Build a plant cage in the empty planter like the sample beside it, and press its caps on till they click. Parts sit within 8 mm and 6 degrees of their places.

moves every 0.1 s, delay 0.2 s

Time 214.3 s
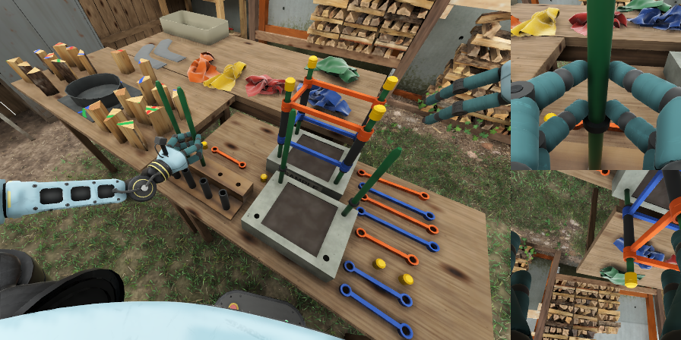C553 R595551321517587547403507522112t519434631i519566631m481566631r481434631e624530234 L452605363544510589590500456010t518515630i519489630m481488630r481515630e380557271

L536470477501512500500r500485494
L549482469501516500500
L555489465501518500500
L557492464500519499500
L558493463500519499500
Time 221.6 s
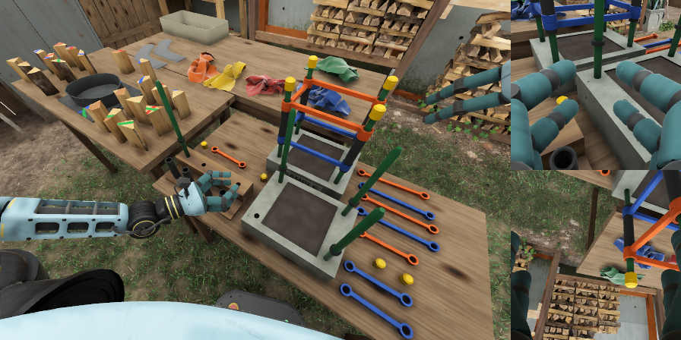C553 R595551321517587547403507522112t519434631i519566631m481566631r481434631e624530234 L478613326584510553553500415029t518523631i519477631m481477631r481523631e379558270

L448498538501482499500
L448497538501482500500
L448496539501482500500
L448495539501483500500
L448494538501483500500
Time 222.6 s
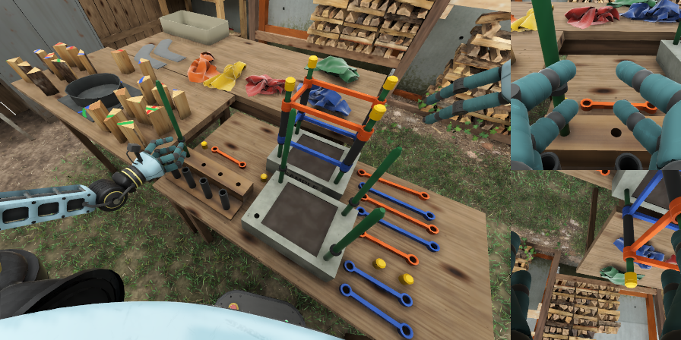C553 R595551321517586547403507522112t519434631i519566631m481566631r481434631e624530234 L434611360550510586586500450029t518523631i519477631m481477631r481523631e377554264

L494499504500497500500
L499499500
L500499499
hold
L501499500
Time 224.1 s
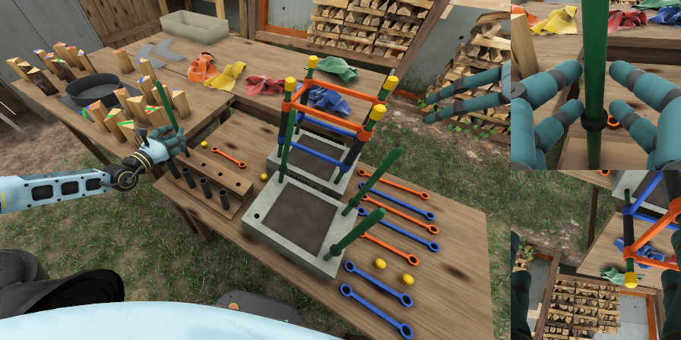C553 R595551321517587547403507522112t519434631i519566631m481566631r481434631e624530234 L435611374544510589589500455016t518516631i519483631m481483631r481518631e381558273

Lt500500499i500499500m500500499r500496501
L501498499t500500499i500499499m500500499r500496500
L501489499t500495498i500505498m500506498r500498499
L500478499t500491497i500512496m500513496r500492496
L500464499t500488496i500518493m500518493r500486493
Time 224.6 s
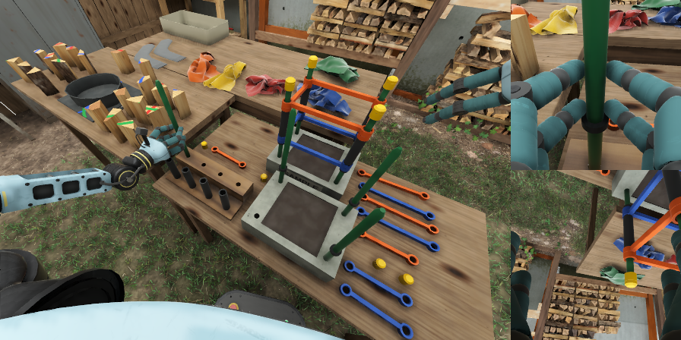C553 R595551321517587547403507522112t519434631i519566631m481566631r481434631e624530234 L435611374544510589590500455013t518514631i519485631m481484631r481514631e380558272

L503456497501501500500t500488495m500518492r500484493
L514457490501505500500
L528465481501510500500r500486494
L540476473500515500500
L547483468500517500500
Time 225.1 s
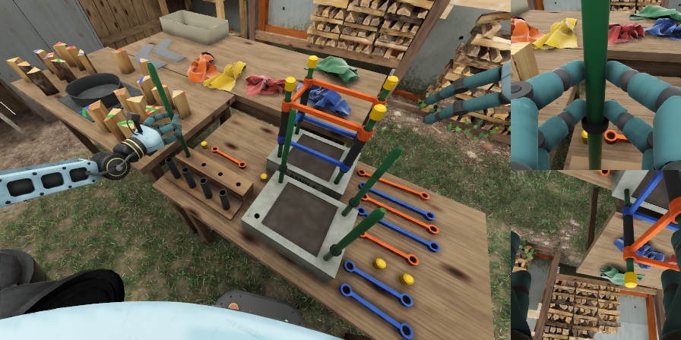C553 R595551321517586547403507522112t519434631i519566631m481566631r481434631e624530234 L437596372547510588588500453009t518512631i519487631m481486631r481513630e378553265

L551487465500518499500
L552488464500519499500
L552487464500519499500
L551487463500520500500
L549488459501520500500
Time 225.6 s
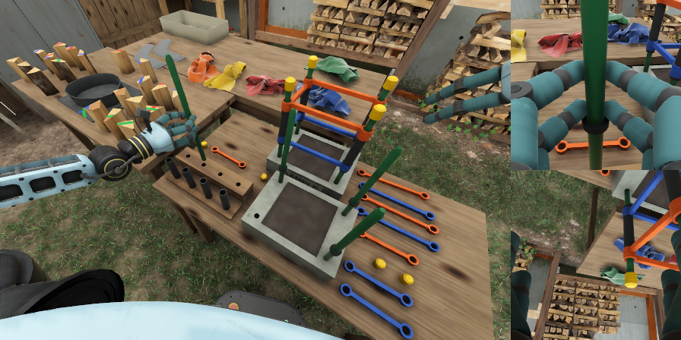C553 R595551321517587547403507522112t519434631i519566631m481566631r481434631e624530234 L458589358567510573574500432009t518512630i519487631m481486631r481513630e377552264

L546491456501520500500
L543499453500519500500
L540507452500519500500
L539513450500519500500
L538515450500520500500
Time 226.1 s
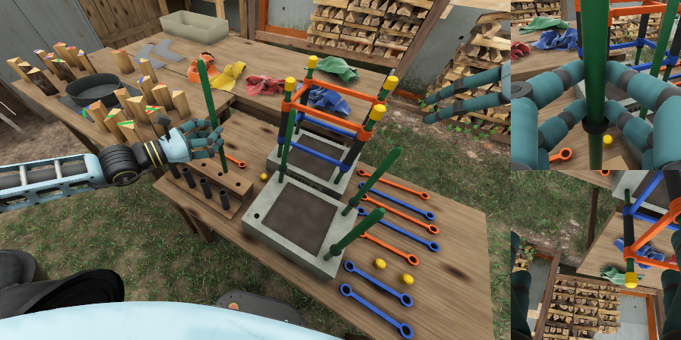C553 R595551321517587547403507522112t519434631i519566631m481566631r481434631e624530234 L478585340585510552552500415009t518512630i519487631m481486631r481513630e378553265

L537515452500519500500
L533514457499517500500
L526512466499513500500
L518509475499509500500
L510505485500506500500
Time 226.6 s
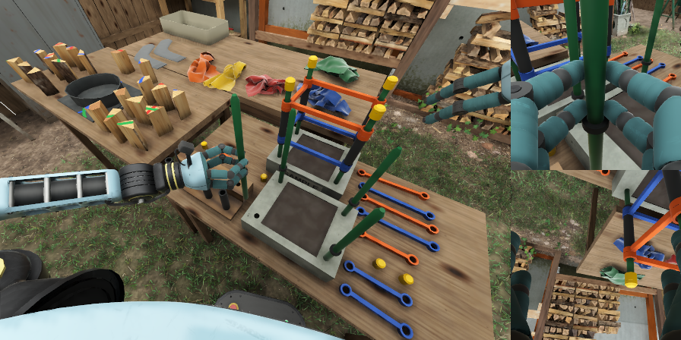C553 R595551321517587547403507522112t519434631i519566631m481566631r481434631e624530234 L494591320596510528528500404009t518512630i519487631m481486631r481513630e380557272

hold
hold
hold
hold
L504501495
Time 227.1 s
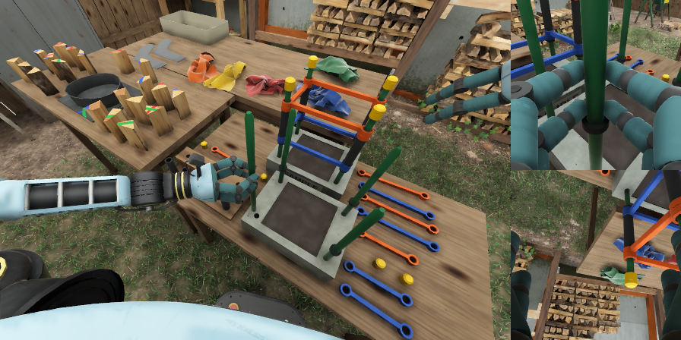C553 R595551321517587547403507522112t519434631i519566631m481566631r481434631e624530234 L498593315597510521521500402009t518512630i519487631m481486631r481513630e381558273

L507502490500500501500e502502504
L508503488e502501505
L507503489501500501500
L504505493
L502507496
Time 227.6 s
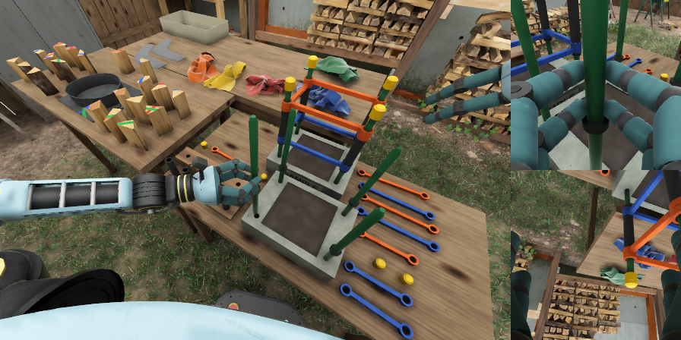C553 R595551321517587547403507522112t519434631i519566631m481566631r481434631e624530234 L500594313597510521521500402009t518512630i519487631m481486631r481513630e381559274

L500508498
L500507499
L500505499
hold
Li500517493m500518492r500487495
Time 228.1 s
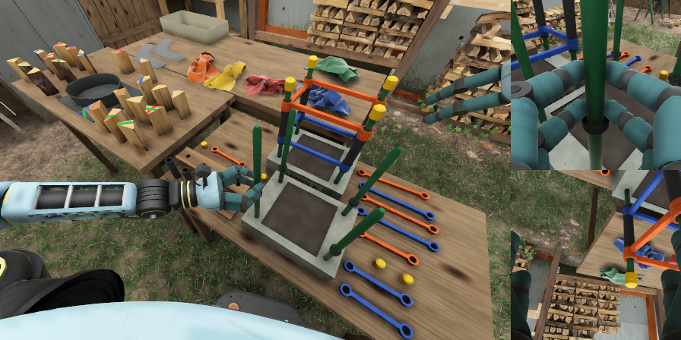C553 R595551321517587547403507522112t519434631i519566631m481566631r481434631e624530234 L501597312597511521521501402009t518512630i519487631m481486631r481513630e382560275

hold
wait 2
L500509499
L500519499
L500528499
L500531499
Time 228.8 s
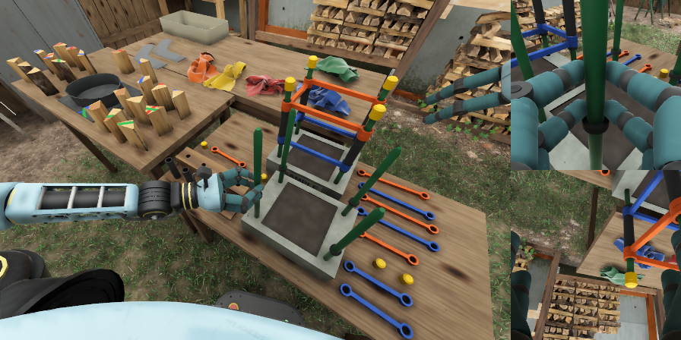C553 R595551321517586547403507522112t519434631i519566631m481566631r481434631e624530234 L501600312597511521521501402009t518512630i519487631m481487631r481513630e382561276

L500527499
L500520498
L499511499
hold
L500501499
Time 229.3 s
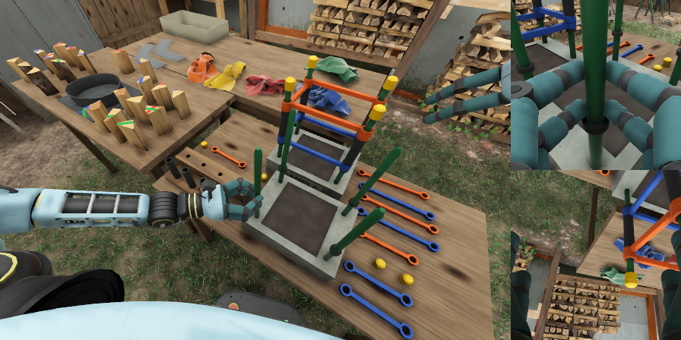C553 R595551321517587547403507522112t519434631i519566631m481566631r481434631e624530234 L501611311597511521521501402009t518512630i519487631m481487631r481513630e385566279

hold
hold
R503508501499497500500t500506500i500494500m500494500r500506500 L499500499t500491497i500513495m500514495r500490497
R506518502497493499500t500512500i500488500m500488500r500512500 L497500499t500497499i500505498m500505498r500497499
R512532505495488499500t500512500 L488499497t500501500i500499500m500499500r500501500
R515542506493484498500t500511500i500489500m500489500r500511500 L478497496499499500500t500503500i500497500m500497500r500503500
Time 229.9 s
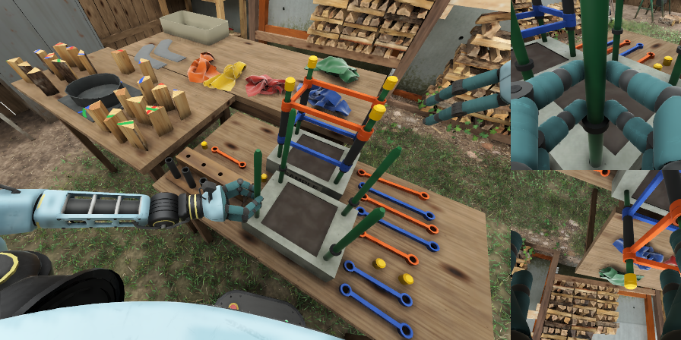C553 R596553321516587546402508519104t519440631i519560632m481560632r481440632e625531234 L501611311597511521521501402010t518513631i519486631m481486631r481514631e385566279

R517549508492482498500t500511500i500489500m500489500r500511500 L466493500498496501500t500505500i500495500m500495500r500505500
R517552508491481497500t500511500i500489500m500489500r500511500 L459488506495493503500t500509500i500492500m500492500r500508500
R517553509491480497500t500511500i500489500m500489500r500511500 L463485518492489505500t500507500
R518554510491480497500t500511500i500489500m500489500r500511500 L471482528490485506500
R518554511491480498500t500511500i500489500m500489500r500511500e499506511 L478480534489483506500
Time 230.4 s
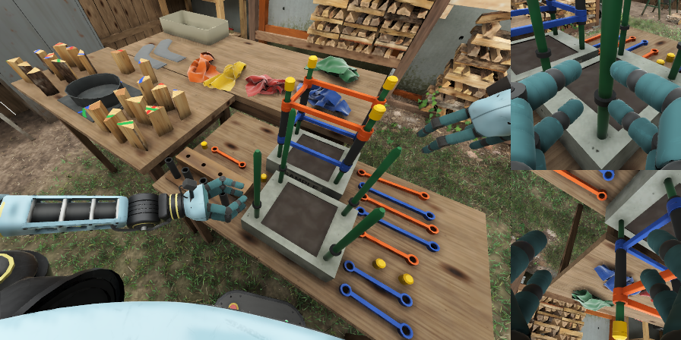C553 R603574325507592538401512491070t519458631i519544632m481544632r481456632e626538234 L487608313595515528529497404027t518522631i519479631m481479631r481521631e379557268

R518554512491480498500t500512500i500489500m500489500r500511500 L480480536488482507500
R516553513492480498500t500512500i500489500m500489500r500511500 L480479535488482507500
R516553513492480497500t500511499i500488499m500488499r500512499 L480478534488481507500
R515554512492480497500t500506499i500489499m500489499r500511499 L481476530488481507500
R516554511491480497500t500504500i500494500m500494500r500506500 L482473527488482507500
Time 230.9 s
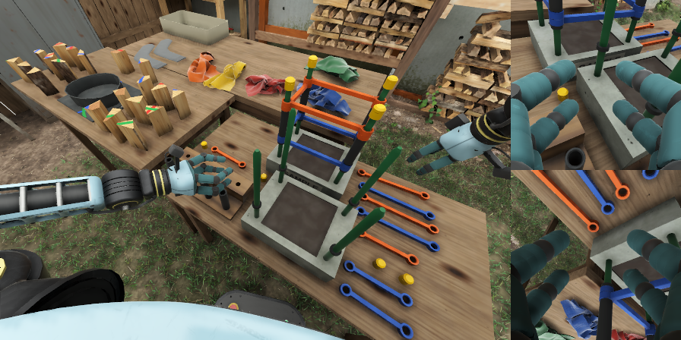C553 R610598330500597526409511459036t519476631i519528632m481528632r481472632e625541241 L478599329582532547553485417030t518523631i519477631m481477631r481523631e376551261

R516554509491480497500t500501500i500499500m500499500r500501500 L483471523488482507500
R516554508491480497500t500509498i500488497m500488497r500512497 L484469520488482507500
R515555506492480497500t500501500i500498500m500498500r500502500e486516532 L485467516489482508500
R515554505492480497500t500499500 L486466513489482508500
R514552505492481497500t500496501 L487466512488482508500
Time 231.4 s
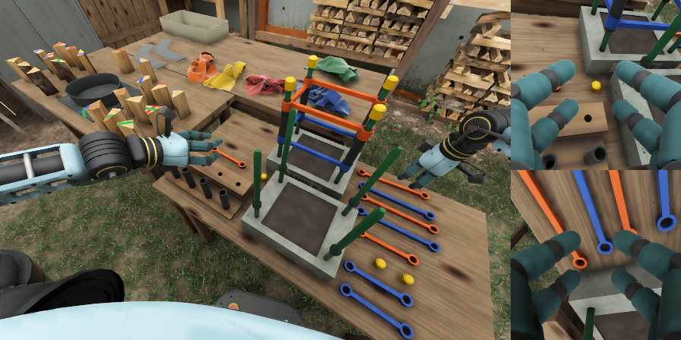C553 R617623334498599511426506433017t519484630i519517630m481517630r481483630e621547254 L470587340563550559576478438030t518523631i519477631m481477631r481523631e376549260

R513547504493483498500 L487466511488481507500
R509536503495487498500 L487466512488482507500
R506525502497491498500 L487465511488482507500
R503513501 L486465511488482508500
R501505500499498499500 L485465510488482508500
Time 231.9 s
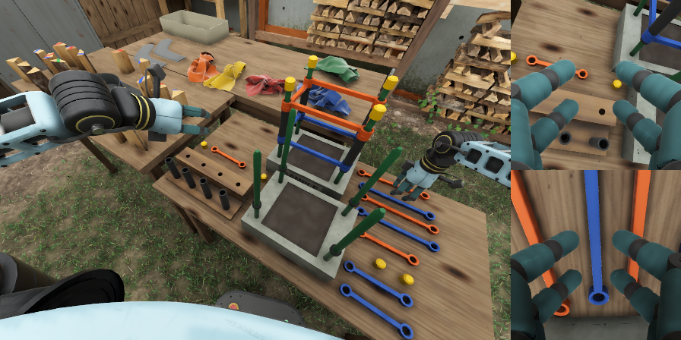C553 R623642335499600501445500417024t519480631i519520631m481520631r481480631e614556265 L464573345539567562591478466030t518523631i519477631m481477631r481523631e379549270

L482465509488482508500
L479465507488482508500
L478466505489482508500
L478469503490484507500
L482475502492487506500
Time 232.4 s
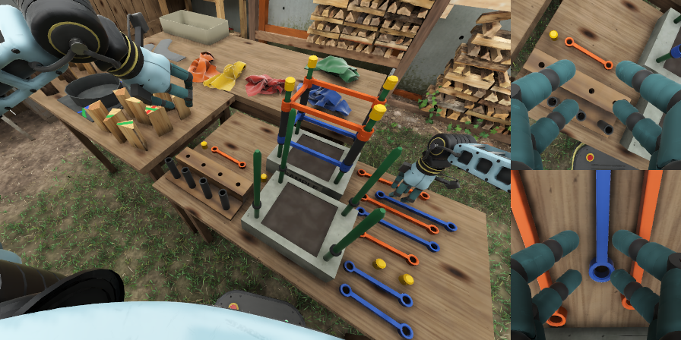C553 R623643336500600500446500416024t519480631i519520631m481520631r481480631e612557266 L455558349515582556599486495030t518523631i519477631m481477631r481523631e386546285

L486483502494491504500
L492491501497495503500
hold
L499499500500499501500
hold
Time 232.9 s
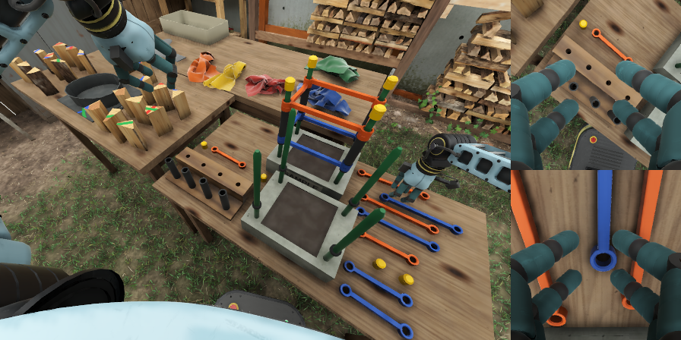C553 R623643336500600500446500416024t519480631i519520631m481520631r481480631e612557266 L449551350503587550599491509030t518523631i519477631m481477631r481523631e391543290

hold
R509499492i500499500m500499500r500501500
R519499484t500507498i500489497m500489497r500511497
R531500475t500501500i500498500m500498500r500502500
R537500470t500510496i500485494m500485494r500515494 L500499498
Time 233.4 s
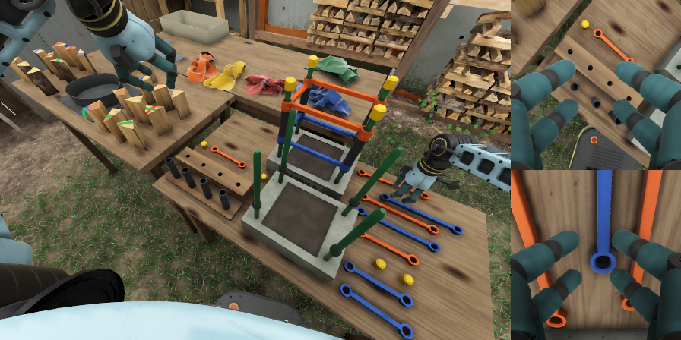C553 R626643334500600500446500416021t519481631i519518631m481518631r481482631e614557264 L450551350503587550599492509030t518523631i519477631m481477631r481523631e391543290

R534500473t500499501i500503501m500503501r500497501
R525499479
R514499488500500500500
hold
hold
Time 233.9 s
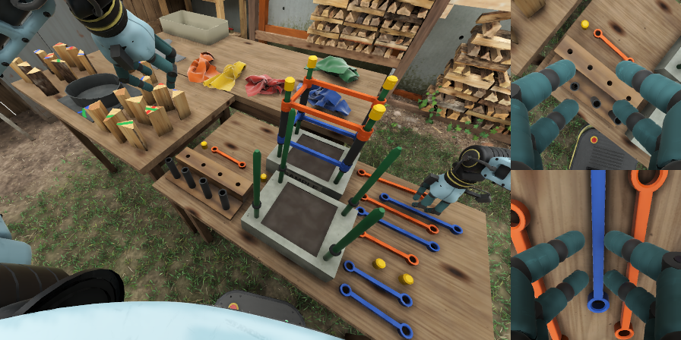C553 R639644324500600500446500416018t519483631i519517631m481517631r481483631e619557257 L449551350503587550599492509030t518523631i519477631m481477631r481523631e391543290

hold
R499506499
R499513499
R499520499
R499523500t500505500i500496500m500496500r500504500
R500520499
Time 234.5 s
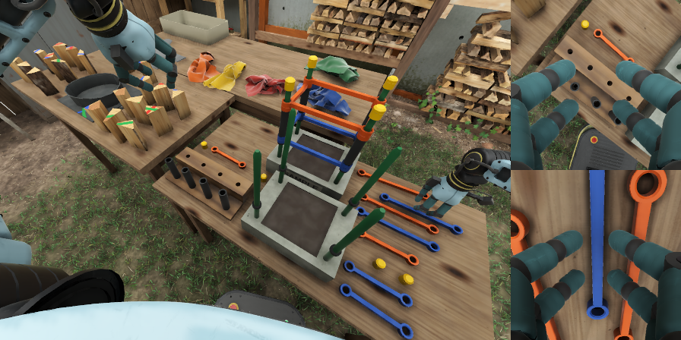C553 R639647324500600500446500416019t519483631i519518631m481518631r481482631e618559258 L449551350503587550599492509030t518523631i519477631m481477631r481523631e391543290

R499515499t500505500i500496500m500496500r500504500
R500508499t500504500i500496500m500496500r500504500
Rt500501500i500499500m500499500r500501500
Rt500504499i500494498m500494498r500505498
R499500499t500507496i500488495m500489495r500511495
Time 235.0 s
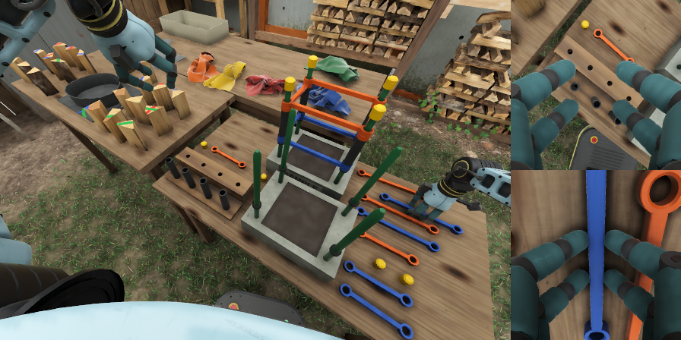C553 R639653324500600500446500416009t519488631i519514631m481514631r481487631e616562260 L449551350503587550599492509030t518523631i519477631m481477631r481523631e391543290

R499492499t500509496i500486494m500486494r500513494
R498480498m500488494
R491467496m500488495
R481458494e513471483
R470455492e513470479
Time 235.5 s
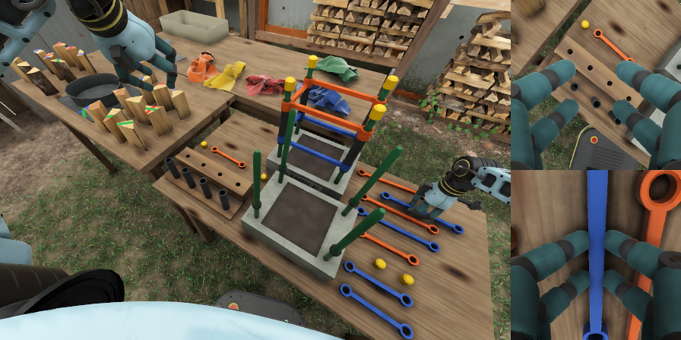C553 R638648323500600500446500416007t519489630i519512630m481512630r481488630e618559257 L449551350503587550599492509030t518523631i519477631m481477631r481523631e391543290

R462455489e513476477
R457456488e510482476
R456457488e507484481
R455456488e505484484
R455456488
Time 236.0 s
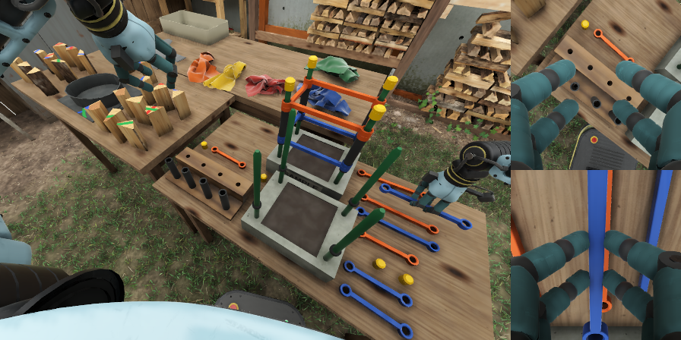C553 R622629320501600501446501416007t519489630i519512630m481512630r481488630e624548247 L449551350503587550599492509030t518523631i519477631m481477631r481523631e391543290

R455456488
R456457488
R459460489
R463464490
R471472492
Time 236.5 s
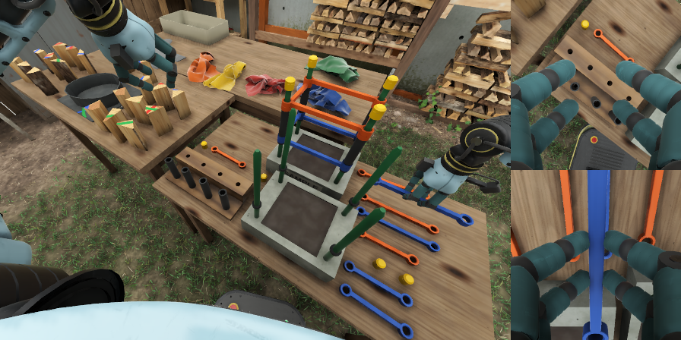C553 R605612315501600501446501416007t519489630i519512630m481512630r481488630e625543242 L449551350503587550599492509030t518523631i519477631m481477631r481523631e391543290

R480480494
R489489496
hold
hold
hold
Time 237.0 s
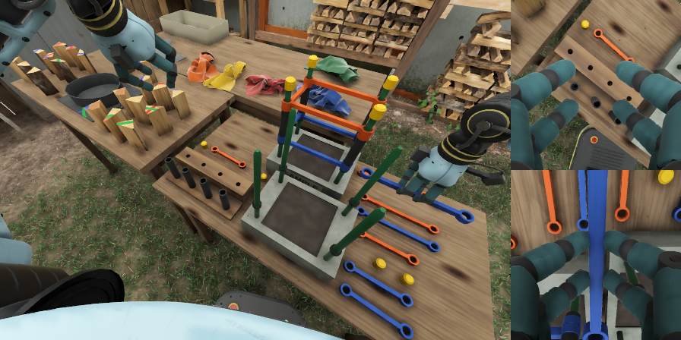C553 R595602313500600500446500416007t519489630i519512630m481512630r481488630e625541242 L449551350503587550599492509030t518523631i519477631m481477631r481523631e391543290

R499499499
R499496499e499495501 L500496499e500495501
R500490499e500489501 L500491499e500490500
R500483499e500482501 L500483499e500483500
R500477499e500476501 L499477498e500477500
R500471499e499472501 L499470498e501473501
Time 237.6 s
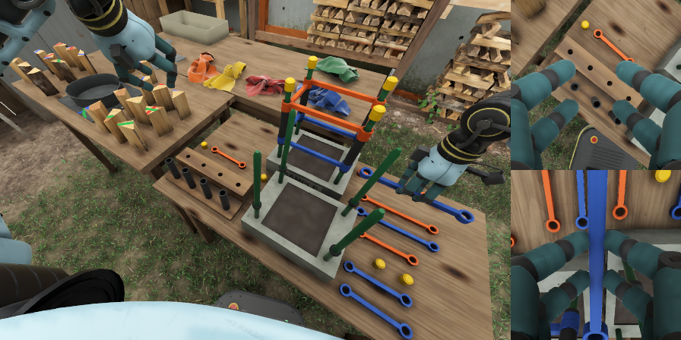C553 R595602313500600500446500416007t519489630i519512630m481512630r481488630e625541242 L450551350503587550599492509030t518523631i519477631m481477631r481523631e391543290

R500468499e499473501 L499468499e503473503
R500471499e500476501 L500472499e502476503
R499472499e500475501 L500473499e502475502
R499474499e500474501 L500474499e501474501
R499473499e500473501 L500473499e501473501
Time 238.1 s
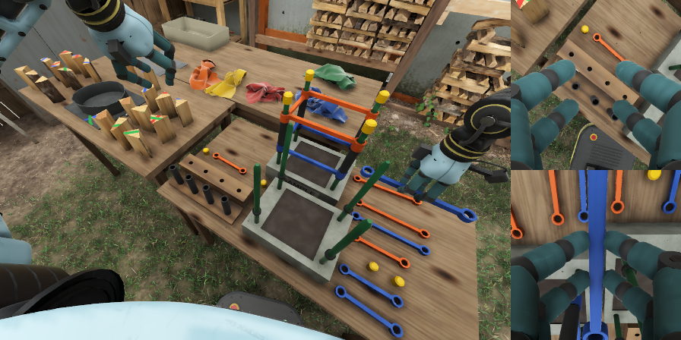C553 R595601313500600500446500416007t519489630i519512630m481512630r481488630e625540242 L449549350503587550599492509030t518523631i519477631m481477631r481523631e391542291

R500473499e500473501 L500473498e500473500
R500472499e500472501 L499472498e500473500
R500471499e500472501 L499472499e500472500
R500472499e500472501 L499472499e501472501
R500472499e500472501 L500472499e501472501
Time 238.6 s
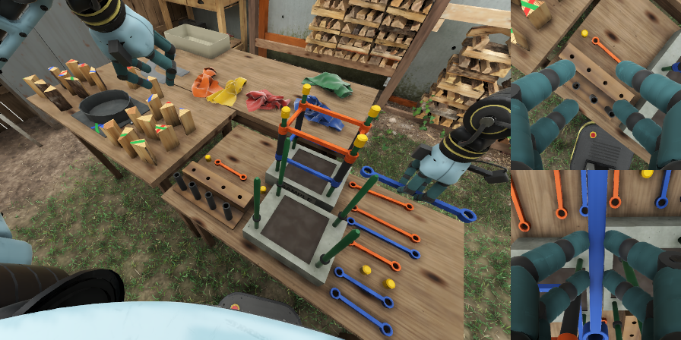C553 R595601313500600500446500416007t519489630i519512630m481512630r481488630e625539242 L449549350503587550599492509030t518523631i519477631m481477631r481523631e391541291

R500472499e500471501 L500472499e501472501
R499473499e500471501 L500473499e500472500
R499476499e500472501 L500476498e499474499
R499482499e500478501 L500482498e499479499
hold
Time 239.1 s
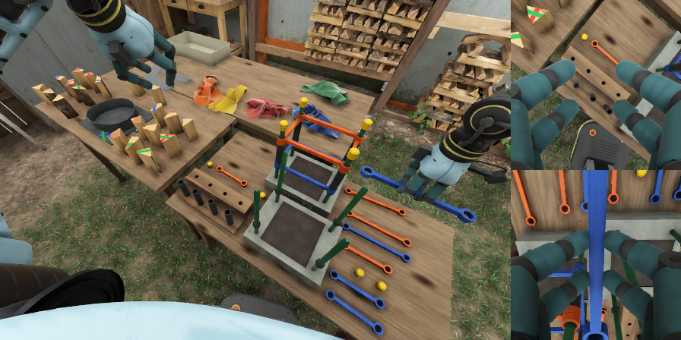C553 R595601313500600500446500416007t519489630i519512630m481512630r481488630e625539242 L449550350503587550599492509030t518523631i519477631m481477631r481523631e391541291

L499496499
Rt500507497i500486494r500511496
R500498499
hold
hold
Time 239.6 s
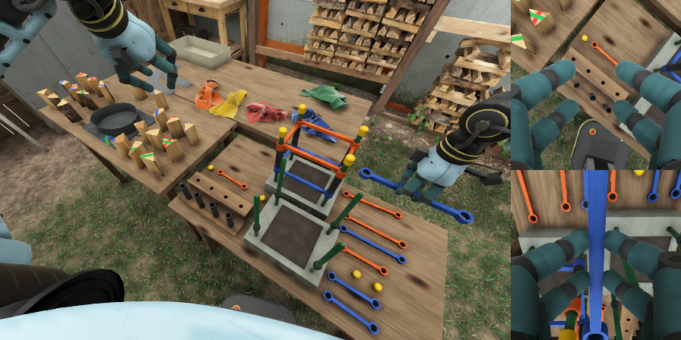C553 R595603313500600500446500416007t519489630i519512630m481512630r481488630e625540242 L449551350503587550599492509030t518523631i519477631m481477631r481523631e391543290

R490496496
R479493494
R463489490
R451485488
R443484486
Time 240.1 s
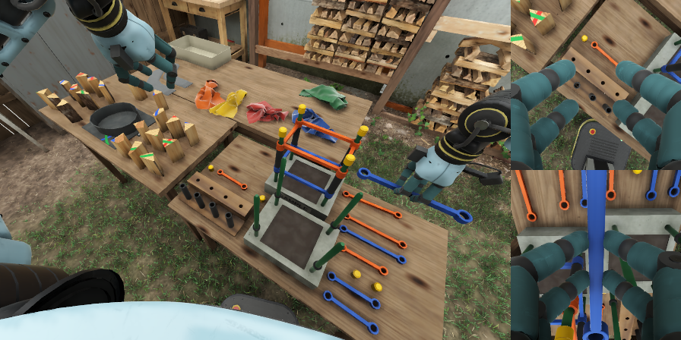C553 R589601311500600500446500416007t519489630i519512630m481512630r481488630e624540243 L449551350503587550599492509030t518523631i519477631m481477631r481523631e391543290

R440484485e488484523
R438487485e485483527
R437491485e481483531
R436496485e477486535
R436500486e472485537
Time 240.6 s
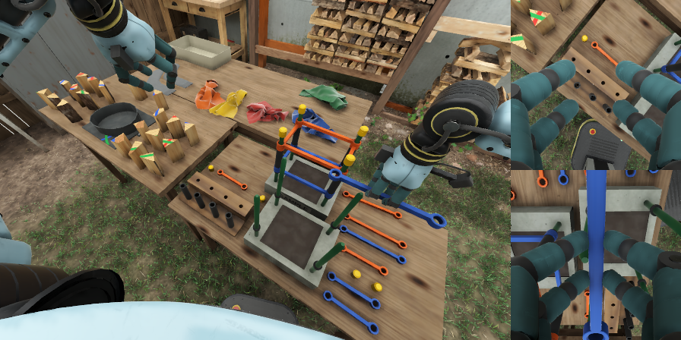C553 R566595306501600500446501416007t519489630i519512630m481512630r481488630e619533253 L449551350503587550599492509030t518523631i519477631m481477631r481523631e391543290

R436504487e468488539
R437507487
R440509487
R445509488
R457507491
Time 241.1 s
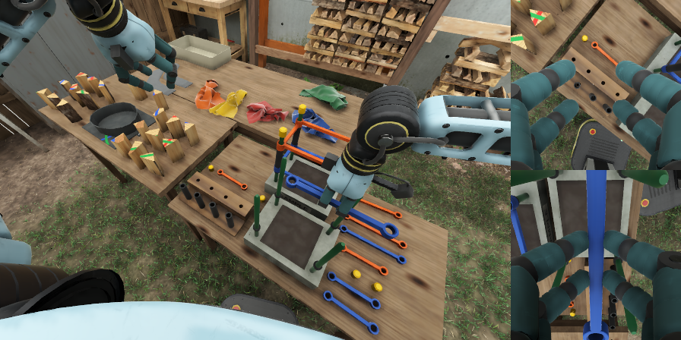C553 R539596300501600500446501416007t519489630i519512630m481512630r481488630e605528270 L449551350503587550599492509030t518523631i519477631m481477631r481523631e391543290

R470504493
R484502496
hold
hold
hold
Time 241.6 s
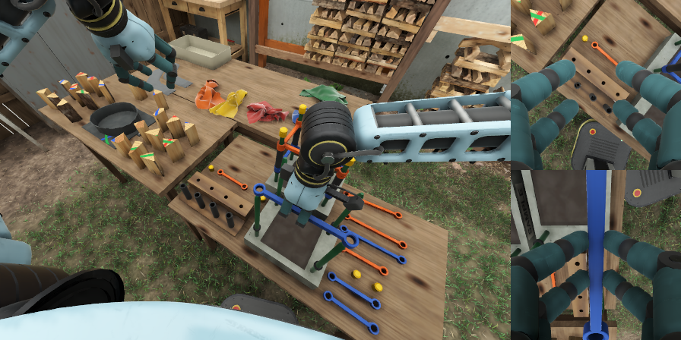C553 R524599297501600500446500416007t519489630i519512630m481512630r481488630e595528277 L449551350503587550599492509030t518523631i519477631m481477631r481523631e391543290

hold
R500507499501499501500
R500514499
R501519499
R502521499
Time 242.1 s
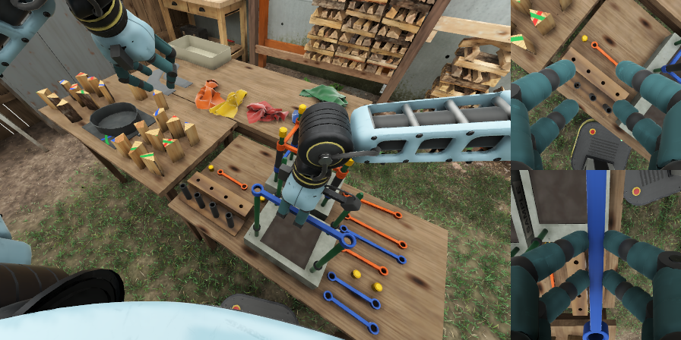C553 R523601298499600500447500415007t519489630i519512630m481512630r481488630e595529278 L449551350503587550599492509030t518523631i519477631m481477631r481523631e391543290

R501527499
R501535498
R500546499
R501555498e491524511
R501561498e488527512
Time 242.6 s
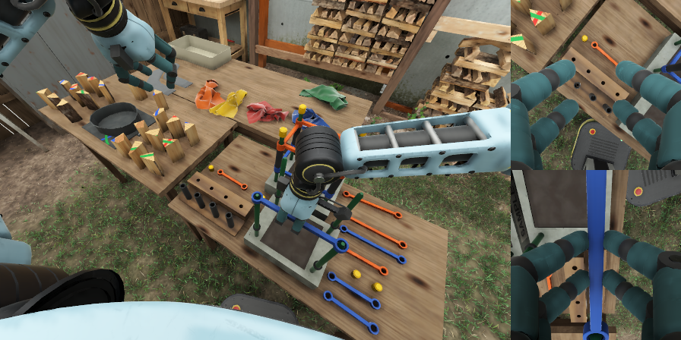C553 R523613298499600500447500415007t519489630i519512630m481512630r481488630e594535281 L449551350503587550599492509030t518523631i519477631m481477631r481523631e391543290

R501562499500499500500
R501562499
R501561498
R501553498
R501543498
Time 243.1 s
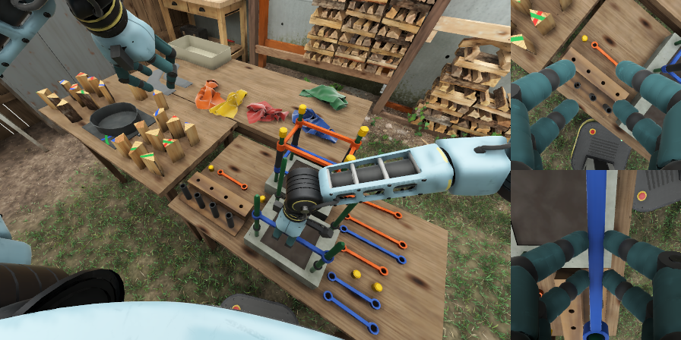C553 R523640298500600499447499415007t519489630i519512630m481512630r481488630e588549285 L449551350503587550599492509030t518523631i519477631m481477631r481523631e391543290

R501531499
R501521499
R501511499
hold
hold
